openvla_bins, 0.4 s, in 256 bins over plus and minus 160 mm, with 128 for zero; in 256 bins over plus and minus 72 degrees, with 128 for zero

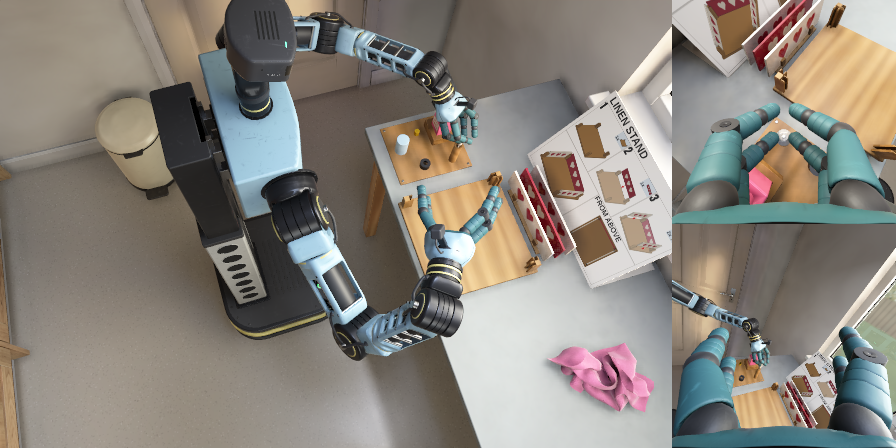R 221 -47 1029, 26 -87 42, 89 5 -45, 112, tips 19 -66 131, 19 66 131, -19 66 131, -19 -66 131. L 346 -234 1522, 52 66 55, -61 73 -29, 8, tips 19 12 131, 19 -12 131, -19 -13 131, -19 13 131. Base. Camera 1475, 1 -36 -93

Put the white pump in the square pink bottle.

128 128 128 128 128 128 255 128 128 128 128 128 128 128 128 128 128 128 128 123 94 86 128 128 128 15 128 128 128 128 129 128 128 128 128 128 128 128 128 128 128
